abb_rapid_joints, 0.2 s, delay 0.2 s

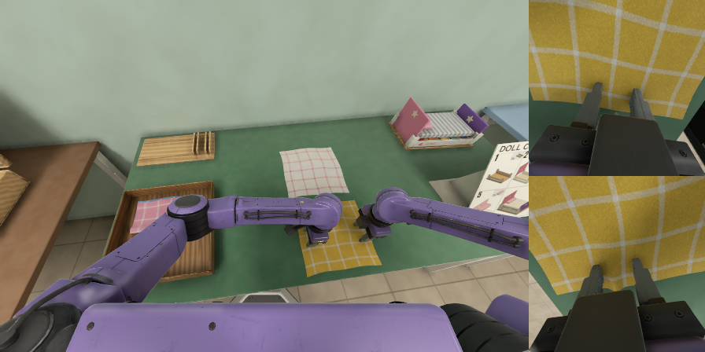R joints 118 79 27 125 -88 -69 -29, 353 -339 13, 0 0 -100, 100 9 0, 46. L joints 58 -8 89 81 -87 -108 40, 335 -155 14, 0 0 -100, -100 -9 0, 43. Torso joints 758. Base. Head 0 55. Camera 121 1 683, 57 0 -82, 0 -100 0
T_ROB_R: MoveAbsJ [118.4,79.1,27.2,124.7,-88.0,-68.9,-29.0], vmax, fine, tool0;
T_ROB_R: g_MoveTo 45.7;
T_ROB_L: MoveAbsJ [57.9,-7.8,89.3,81.5,-87.0,-108.5,39.6], vmax, fine, tool0;
T_ROB_L: g_MoveTo 42.8;
Set_torso [757.9];
Set_base [0.0,0.0,0.0];
Set_head [0.0,55.0];

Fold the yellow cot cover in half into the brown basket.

T_ROB_R: MoveAbsJ [118.0,78.9,27.1,124.4,-88.3,-68.3,-29.2], vmax, fine, tool0;
T_ROB_R: g_MoveTo 40.4;
T_ROB_L: MoveAbsJ [57.8,-7.9,89.3,81.2,-87.1,-108.2,39.3], vmax, fine, tool0;
T_ROB_L: g_MoveTo 37.2;
